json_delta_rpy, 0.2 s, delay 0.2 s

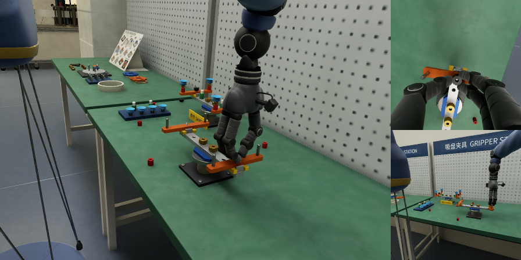R 572 -539 130, 0 0 -100, -99 -15 0, 10, tips 0 -18 176, 15 16 178, -15 14 177. Base. Camera 152 -1046 446, 46 80 -38, 88 -48 6

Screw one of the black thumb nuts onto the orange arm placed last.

{"arm": {"position": {"x": 0.0, "y": -1.0, "z": 0.0}, "rotation": {"roll": 0.0, "pitch": 0.2, "yaw": -19.9}, "grip": 0.00}}
